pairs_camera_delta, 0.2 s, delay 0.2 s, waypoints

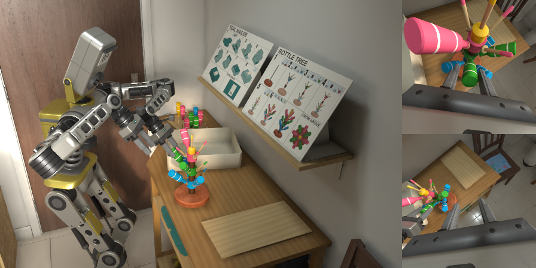R -187 49 1325, 59 74 31, -13 47 -87, 43. L -112 78 1597, 58 80 16, -36 43 -82, 43. Base. Camera 1047, 1 -88 -47

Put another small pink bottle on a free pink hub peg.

R: position x=+1 y=+0 z=+0 rotation rx=+0.2 ry=-0.5 rz=-0.1 | L: position x=-21 y=-29 z=-6 rotation rx=+0.1 ry=+0.0 rz=+0.0 | base forward=+0 left=+0 turn_left=+0.0
